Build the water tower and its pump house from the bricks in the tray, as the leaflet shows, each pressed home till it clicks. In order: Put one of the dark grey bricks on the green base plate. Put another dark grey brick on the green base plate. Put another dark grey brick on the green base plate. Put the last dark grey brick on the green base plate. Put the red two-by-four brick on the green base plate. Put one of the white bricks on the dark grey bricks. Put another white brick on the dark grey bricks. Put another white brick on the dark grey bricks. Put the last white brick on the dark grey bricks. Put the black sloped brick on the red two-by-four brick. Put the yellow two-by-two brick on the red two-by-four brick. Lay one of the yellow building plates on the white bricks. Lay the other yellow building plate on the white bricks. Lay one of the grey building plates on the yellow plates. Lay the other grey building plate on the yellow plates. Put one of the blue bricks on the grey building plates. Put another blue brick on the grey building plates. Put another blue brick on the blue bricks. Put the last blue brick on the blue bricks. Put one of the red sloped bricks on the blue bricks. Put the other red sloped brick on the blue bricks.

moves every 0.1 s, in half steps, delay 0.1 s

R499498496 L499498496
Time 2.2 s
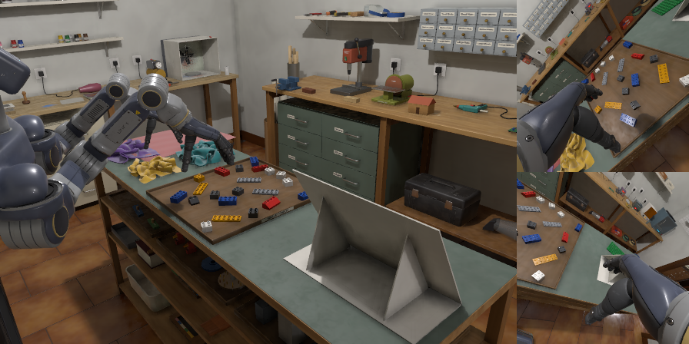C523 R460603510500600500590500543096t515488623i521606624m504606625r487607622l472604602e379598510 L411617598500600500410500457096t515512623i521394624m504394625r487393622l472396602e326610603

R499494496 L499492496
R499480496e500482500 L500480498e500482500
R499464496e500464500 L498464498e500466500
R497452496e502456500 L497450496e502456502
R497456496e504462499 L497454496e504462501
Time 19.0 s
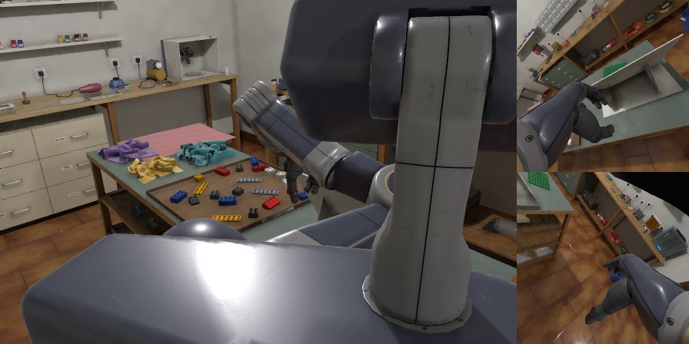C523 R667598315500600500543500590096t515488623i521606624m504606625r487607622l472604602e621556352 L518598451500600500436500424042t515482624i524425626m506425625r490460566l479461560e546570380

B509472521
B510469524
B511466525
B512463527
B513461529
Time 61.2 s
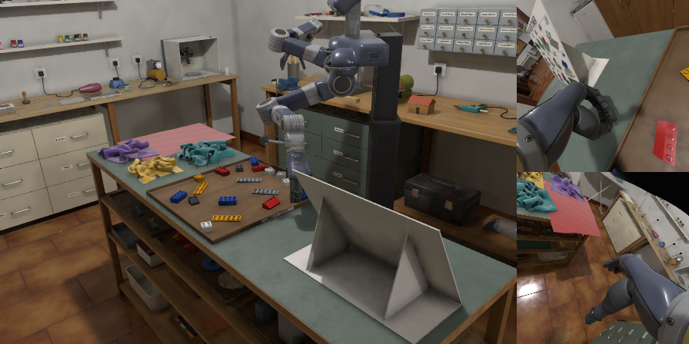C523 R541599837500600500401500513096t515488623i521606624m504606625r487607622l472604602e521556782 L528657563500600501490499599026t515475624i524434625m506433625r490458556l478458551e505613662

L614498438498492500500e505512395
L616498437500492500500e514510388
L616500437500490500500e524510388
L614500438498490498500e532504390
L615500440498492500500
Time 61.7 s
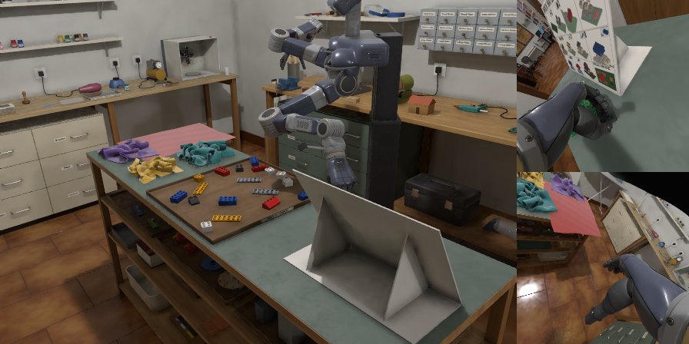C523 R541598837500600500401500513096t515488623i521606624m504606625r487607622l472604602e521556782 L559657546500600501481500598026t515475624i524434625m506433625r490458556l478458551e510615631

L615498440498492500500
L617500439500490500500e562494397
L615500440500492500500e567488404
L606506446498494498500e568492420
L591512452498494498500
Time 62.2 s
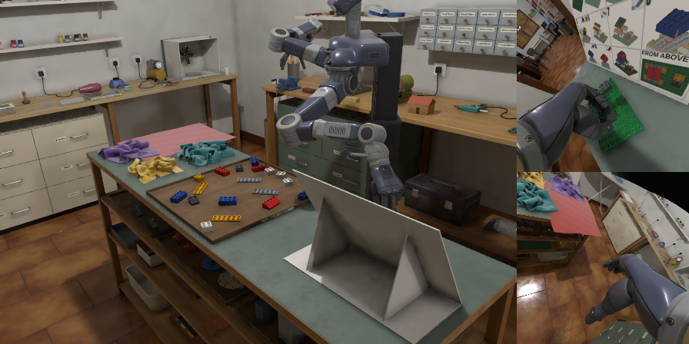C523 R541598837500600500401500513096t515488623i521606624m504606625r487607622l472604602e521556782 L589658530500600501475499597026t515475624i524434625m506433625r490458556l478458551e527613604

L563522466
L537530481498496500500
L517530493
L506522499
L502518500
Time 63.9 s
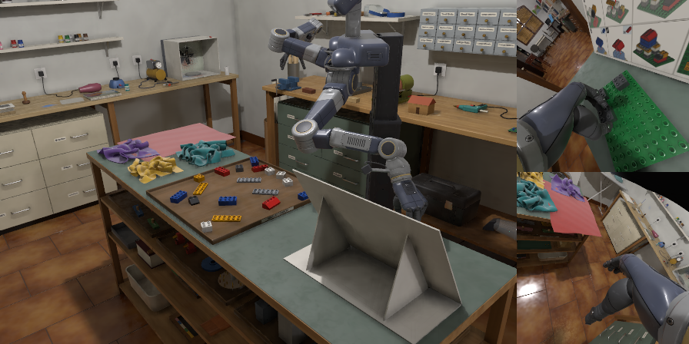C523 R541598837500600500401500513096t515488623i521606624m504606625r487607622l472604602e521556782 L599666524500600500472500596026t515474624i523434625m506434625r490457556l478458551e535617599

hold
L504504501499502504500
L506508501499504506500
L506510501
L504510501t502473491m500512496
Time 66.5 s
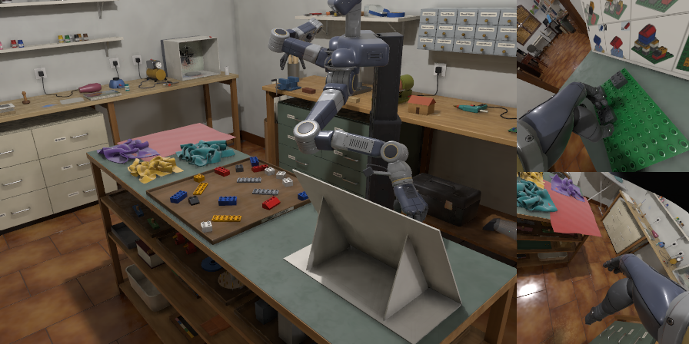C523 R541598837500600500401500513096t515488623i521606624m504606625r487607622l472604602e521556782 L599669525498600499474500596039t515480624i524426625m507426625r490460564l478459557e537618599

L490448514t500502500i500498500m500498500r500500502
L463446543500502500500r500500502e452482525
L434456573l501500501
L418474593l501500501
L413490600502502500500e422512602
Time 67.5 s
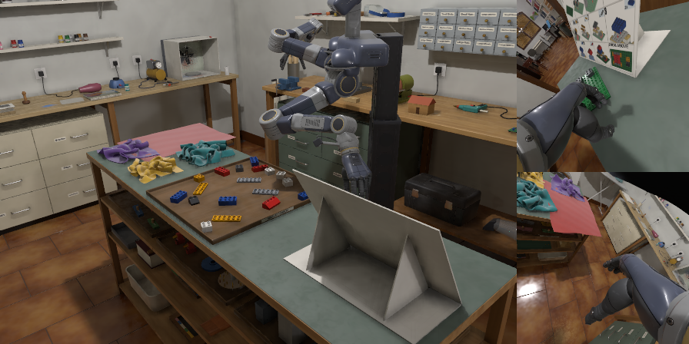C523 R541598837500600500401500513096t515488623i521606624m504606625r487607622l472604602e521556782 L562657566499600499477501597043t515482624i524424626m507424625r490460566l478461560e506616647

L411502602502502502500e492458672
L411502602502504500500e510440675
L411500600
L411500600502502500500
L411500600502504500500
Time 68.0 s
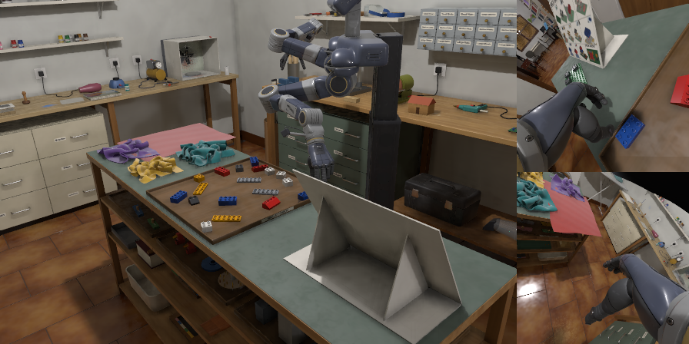C523 R541599837500600500401500513096t515488623i521606624m504606625r487607622l472604602e521556782 L537657594499600499479501598043t515482624i524424626m507424625r490460566l478461560e511599693

L411500600
L411502600502504500500
L411500598
L411500598502502500500
L410500596
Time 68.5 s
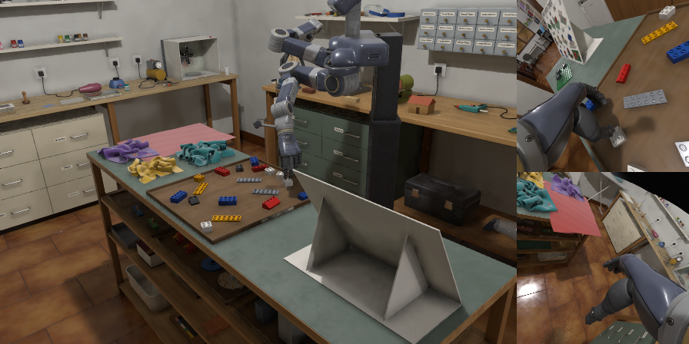C523 R541599838500600500401500513096t515488623i521606624m504606625r487607622l472604602e521556782 L512657622499600500483500598043t515482624i524424626m507424625r490460566l478461560e535586719

L412500596500502500500
L410500596e536512516
L411500598502502500500
L411500598
L414502594502502500500e491508496
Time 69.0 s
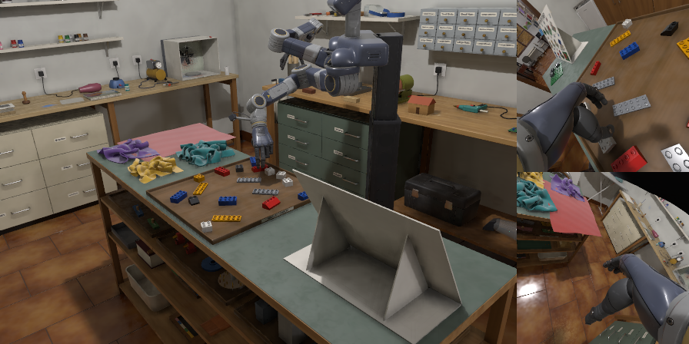C523 R541599838500600500401500513096t515488623i521606624m504606625r487607622l472604602e521556782 L487657649500600499484501599043t515482624i524424626m507424625r490460566l478461560e545591723

L424502583e478502490
L438502569e478500490
L456504549502502500500
L471504530
L486504513
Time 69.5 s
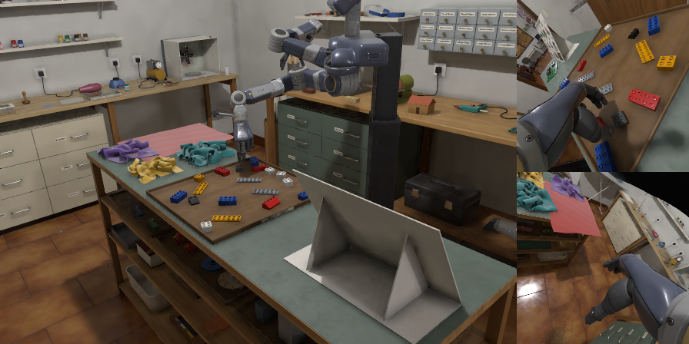C523 R541599838500600500401500513096t515488623i521606624m504606625r487607622l472604602e521556782 L472658667501600500486501599043t515482624i524424626m507424625r490460566l478461560e541592721

L498502502
hold
hold
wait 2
L501500496
L501500494
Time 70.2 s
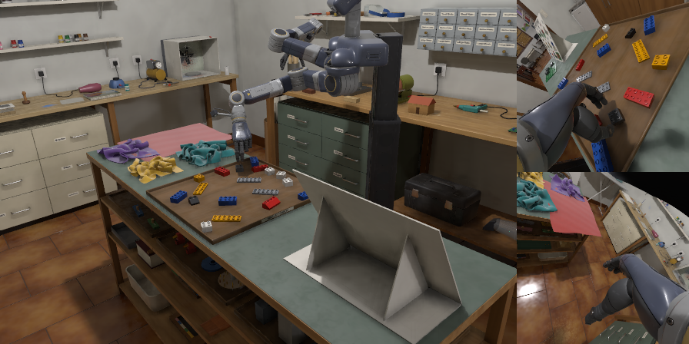C523 R541599838500600500401500513096t515488623i521606624m504606625r487607622l472604602e521556782 L471658667500600500486500599043t515482624i524424626m507424625r490460566l478461560e540592721

hold
hold
L502498498
hold
L500512498
L499536496
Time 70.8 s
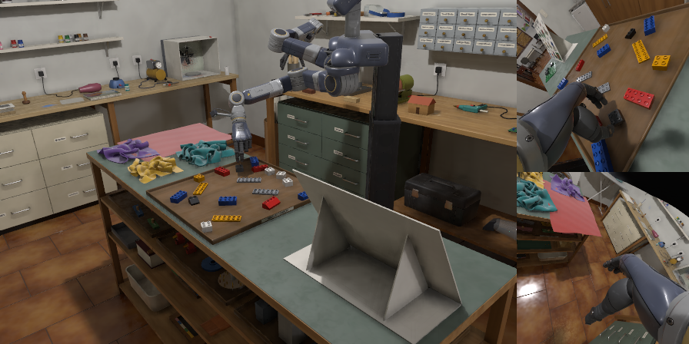C523 R541599838500600500401500513096t515488623i521606624m504606625r487607622l472604602e521556782 L471659667500600500486500599043t515482624i524424626m507424625r490460566l478461560e540593721

L499550496
L500546498e492522491
L502532498t500495500i500505500m500505500e495510495
hold
R504498497 Li500505500m500505500
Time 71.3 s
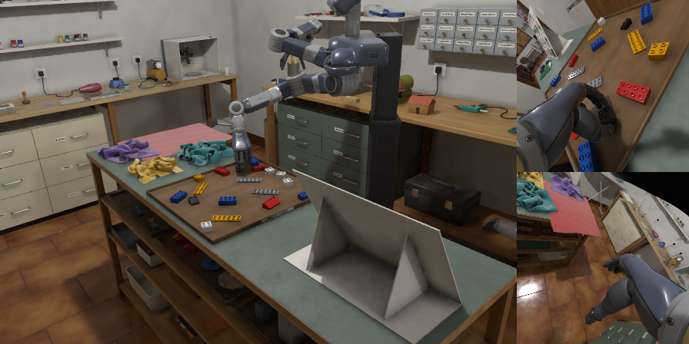C523 R541599837500600500401500513096t515488623i521606624m504606625r487607622l472604602e521556782 L470669666500600500486500599036t515479624i524428626m507428625r490460566l478461560e539597719

Lt500496500i500506500m500505500
Lt500496500i500505500m500505500
Li500506500m500505500
Lt500499500i500501500m500501500
Lt500489497i499505498m500504498r500500499l500500499
Lt502478493i498510496m499509496r500500497l501500497
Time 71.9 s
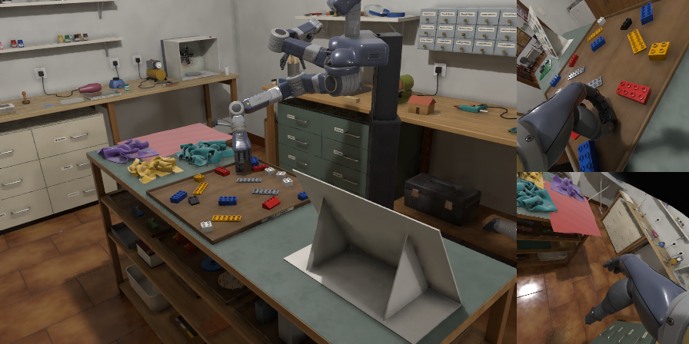C523 R541599837500600500401500513096t515488623i521606624m504606625r487607622l472604602e521556782 L470669666500600500486500599029t515477625i524433626m507433626r490460566l478461560e539597719

Lt503471490i498514495m499513494
L504486497m499513495r500500497l501499497
L505460493i499515496r500500497l501499497
L521444474500498502500t502474491
L546446441r500500497l500500498e517468513
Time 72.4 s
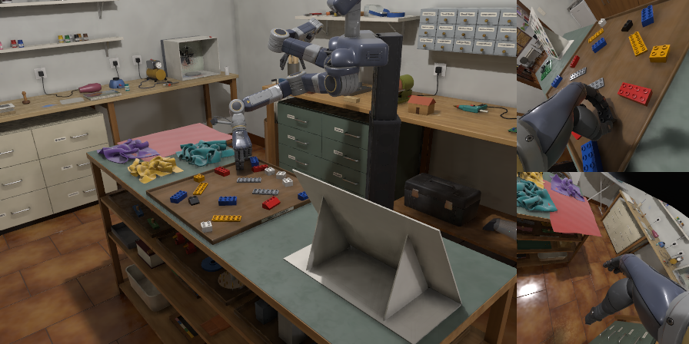C523 R541599837500600500401500513096t515488623i521606624m504606625r487607622l472604602e521556782 L471664665500600500486500599026t515474624i524433625m506433625r490460562l479460555e540594721

L566460416500498500500e510472508
L577480402r500499497l500500498e505482505
L580496395500498500500e496494499
L580498393e484496493
L582500393498496500500r500499498l500499499e471494485
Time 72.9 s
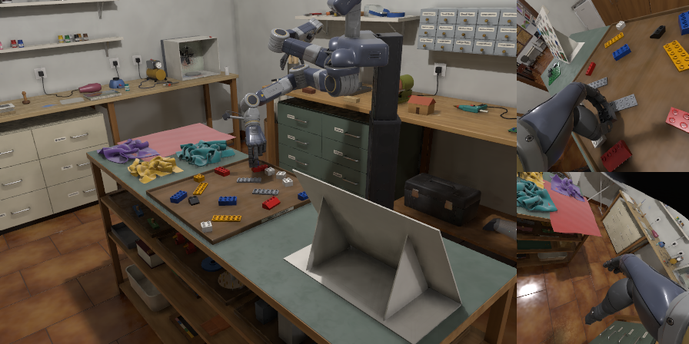C523 R541599837500600500401500513096t515488623i521606624m504606625r487607622l472604602e521556782 L490657641499600501484499599026t515474624i524434625m506433625r490459558l479460553e540589721

L582500395e457490476
L582500395e442488464
L582500395500496500500r499499499l500499499e428484452
Re500500498 L582500395e416482434
L582500395498498498500e411484415
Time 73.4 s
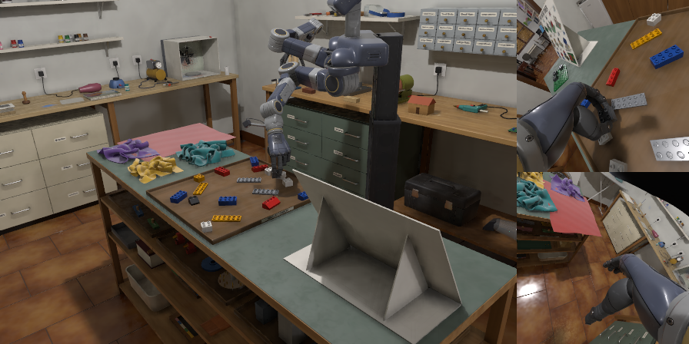C523 R541599838500600500401500513096t515488623i521606624m504606625r487607622l472604602e521556782 L512657613499600501480499598026t515474624i524434625m506433625r490458556l478459551e523584710

L582500395498498498500e411496397
Re498504498 L582500395500496500500e419520385
L582500393
L584500393498498500500
L582500395498498500500
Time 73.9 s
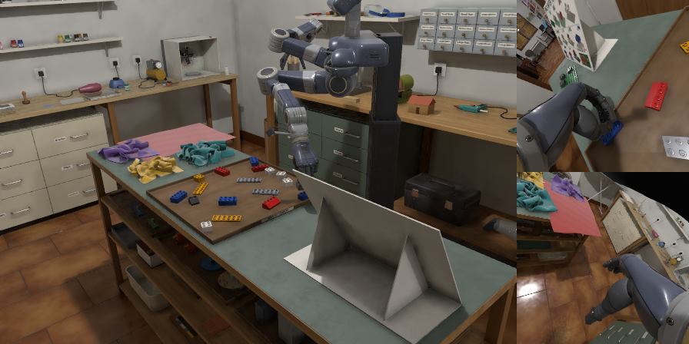C523 R541599837500600500401500513096t515488623i521606624m504606625r487607622l472604602e521557782 L533657585499600501478499597026t515474624i524434625m506433625r490458556l478458551e502591677

L582500395500498500500e479546353
L582500395500498500500e496534348
L582500395498496500500e513528355
L582500397e527522363
L582498397498498500500e540512366
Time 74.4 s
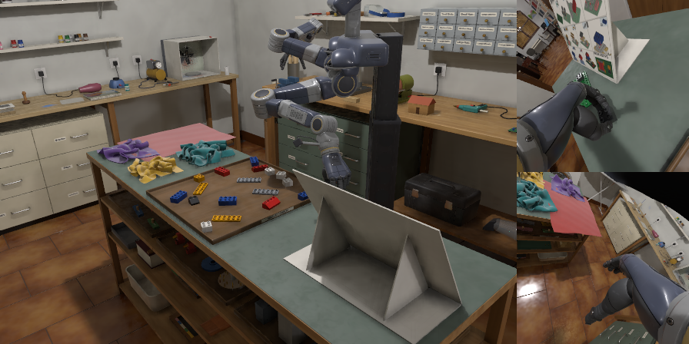C523 R541598837500600500401500513096t515488623i521606624m504606625r487607622l472604602e521556782 L555657556500600500475499597026t515474624i524434625m506433625r490458556l478458551e503600636

L582498397
L582500397500496500500
L577504402
L569508412t504473491r500499500e566500416
L554518431498498498500e554502441
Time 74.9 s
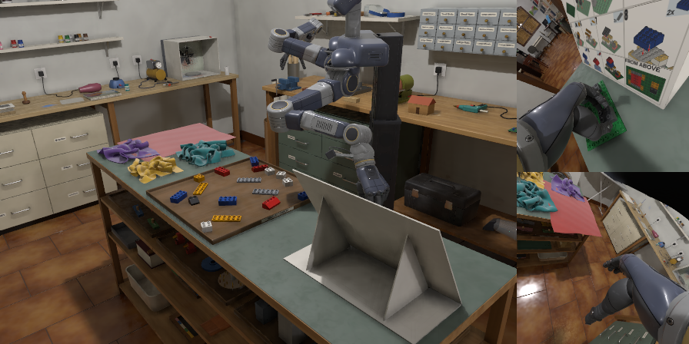C523 R541598837500600500401500513096t515488623i521606624m504606625r487607622l472604602e521556782 L577658529499600501473498596026t515474624i524434625m506433625r490458556l478458551e520602605

L534526455
L516530477
L504526491
L500520500
L500516502
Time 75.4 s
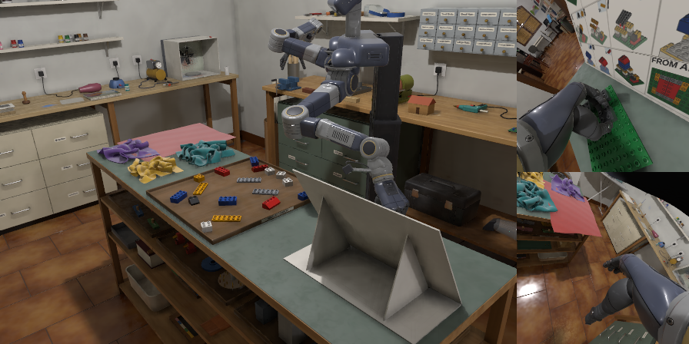C523 R541598837500600500401500513096t515488623i521606624m504606625r487607622l472604602e521557782 L584665520500600501473499596026t516474624i524434625m506433625r490457556l478458551e526605600

L500510500
hold
hold
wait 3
L503498504
hold
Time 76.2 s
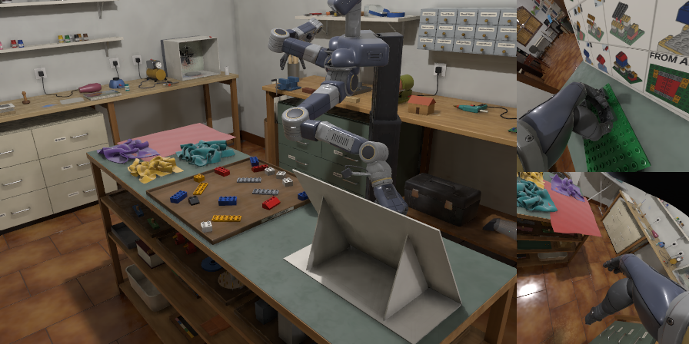C523 R541598837500600500401500513096t515488623i521606624m504606625r487607622l472604602e521556782 L583667520500600500472500596026t516474624i524434625m506433625r490457556l478458551e526606601

hold
hold
L500502502
L500506502
L502508502
L502510502
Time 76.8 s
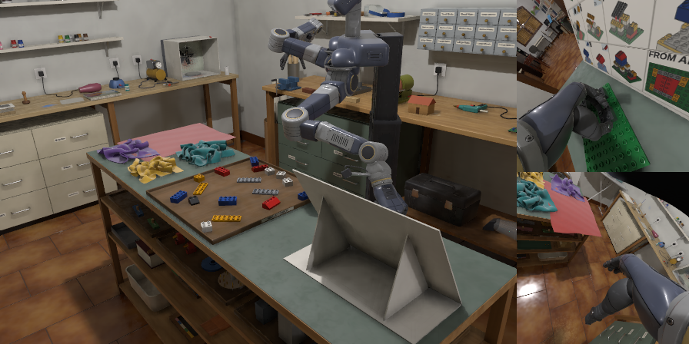C523 R541598837500600500401500513096t515488623i521606624m504606625r487607622l472604602e521556782 L583668520500600500472500596026t516474624i524434625m506433625r490457556l478458551e526607601

L502512500
L500516502
L502524502
L502528502e502504500
L500524502e502504500
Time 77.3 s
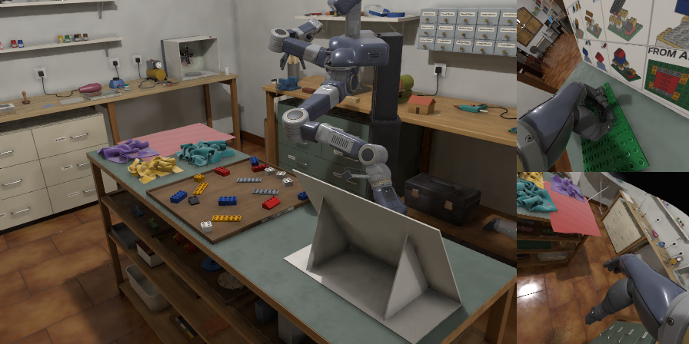C523 R541599838500600500401500513096t515488623i521606624m504606625r487607622l472604602e521556782 L584670520500600499472501596026t516475624i524434625m506434624r490457556l478458551e527607601

L500524502502500502500
hold
hold
L500512502
L500502502t501479494i498510497m500509497
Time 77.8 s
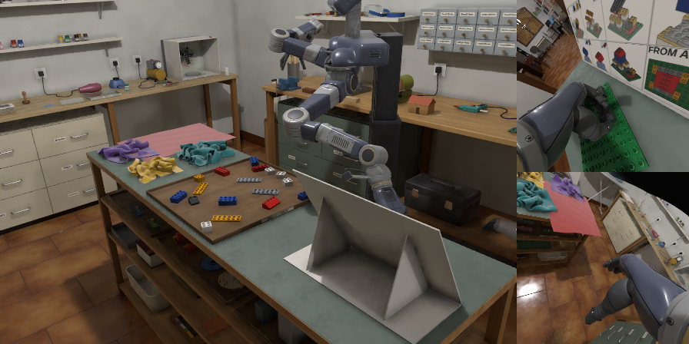C523 R541599838500600500401500513096t515488623i521606624m504606625r487607622l472604602e521557782 L583670520500600499472501596026t516474624i524434625m506434624r490457556l478458551e527607601

L502500500t500493499i499504499m500504499
Lt500501500i500499500m500499500
Lt500502500i501498500m500498500
Lt500503500i500497500m500497500
Lt500504500i500496500m500496500
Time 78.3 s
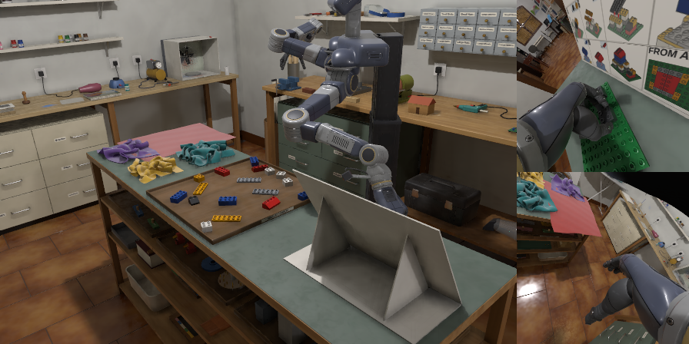C523 R541598837500600500401500513096t515488623i521606624m504606625r487607622l472604602e521557782 L583669520500600500472500596030t515477624i524432625m506432625r490457556l478458551e527607601

Li500495500m500495500r500502503l500502504
Li500496500r500503504l500501503
Lr500502506l501502506
Ll501500503
L500494502l500500503
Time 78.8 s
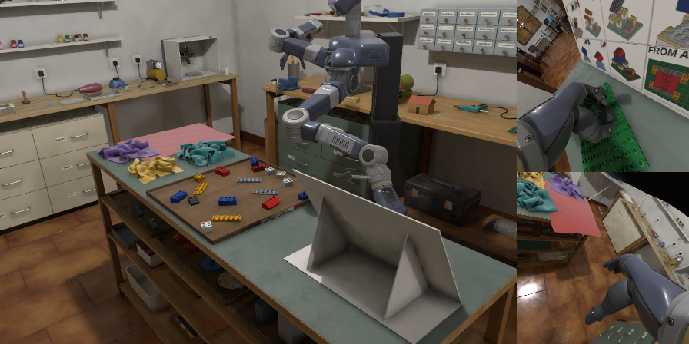C523 R541598837500600500401500513096t515488623i521606624m504606625r487607622l472604602e521556782 L583670520500600500472500596039t515480624i524426625m506426625r490460561l478460556e527607601

L497472507r500500502l500500502
L488448514500502500500t500502500i500498500m500498500r500500502e479474508
L463444542500508500500r500500502e455472533
L436456573500514500500r500500502l501500501e435482563
L418474593500518500500e429494587
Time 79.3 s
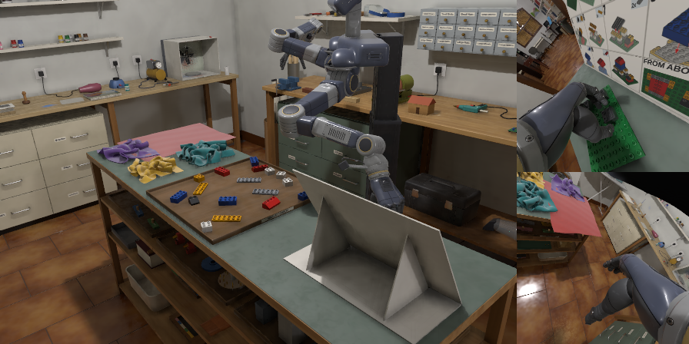C523 R541598837500600500401500513096t515488623i521606624m504606625r487607622l472604602e521557782 L577660526500600500476500597042t515482624i524425625m506425625r490460565l478460558e518602608

L411490600500520500500e434500602
L409498601502522500500l500501501e442504613
L409502601502522502500e451502621
L411502600502522502500e462498625
L411500600502524500500e472492633
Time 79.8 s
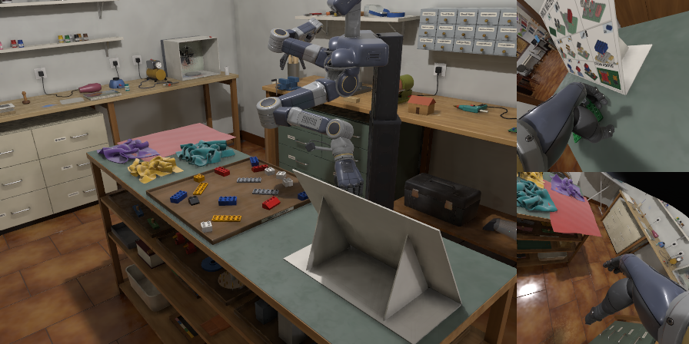C523 R541598837500600500401500513096t515488623i521606624m504606625r487607622l472604602e521556782 L553657553500600499495501600043t515482624i524424625m506424625r490460566l479461560e503603640

L409500601502524500500e485490639
L407502601500524502500e500484642
L407502599500526502500e514478642
L409500599502526500500e528472637
L411500598502526500500e539464631
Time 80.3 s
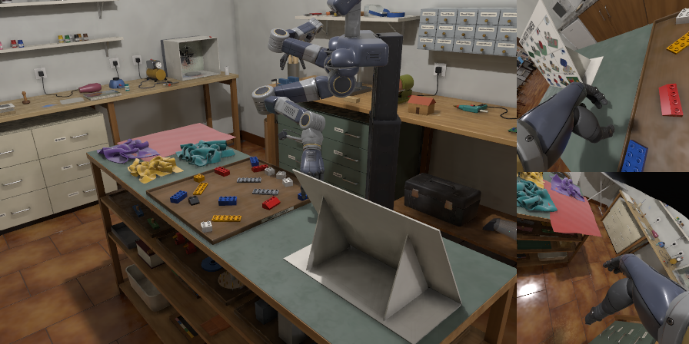C523 R541598837500600500401500513096t515488623i521606624m504606625r487607622l472604602e521556782 L527658580500600499518501598043t515482624i524424625m506424625r490460566l479461560e504598678

L411500598502526500500
L411500598502526500500
L408500597500526502500e560452593
L408500597500524502500
L408500597502524500500
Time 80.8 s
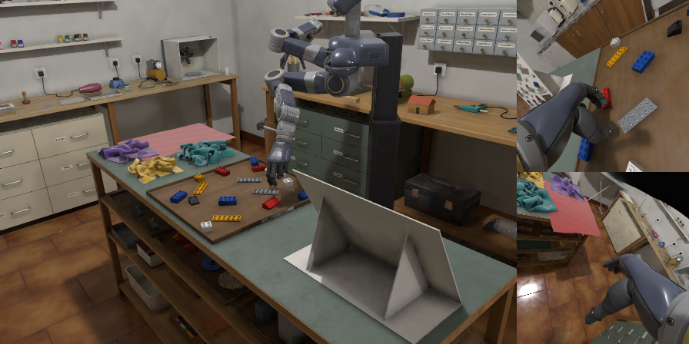C523 R541599837500600500401500513096t515488623i521606624m504606625r487607622l472604602e521557782 L502658607499600499541501591043t515482624i524424625m506424625r490460566l479461560e520586706

L408500597500524500500
L408500597500524500500
L408500597500524500500e535468524
L408498597500522502500e528478517
L410498596502520502500e523502516
